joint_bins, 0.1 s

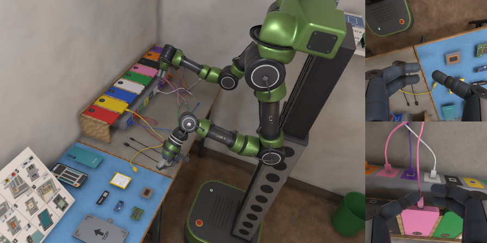R joints -4 17 88 -41 -86 -98, 633 -254 125, 24 0 -97, -21 98 -5, 17, tips 0 -18 130, 12 16 131, -12 16 130. L joints 12 -26 133 -33 -81 -123, 327 331 122, 8 1 -100, 34 94 4, 18, tips 0 18 129, 12 -17 131, -12 -17 131. Torso joints 749. Base. Camera 82 1015 1063, 21 -70 -68, -93 -36 9

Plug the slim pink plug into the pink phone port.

126 130 124 125 125 133 34 128 128 128 128 128 128 128 128 128 128 128 128 128 128 128 37 128 128 128 128 128 128 128 128 128 128 128 128 128
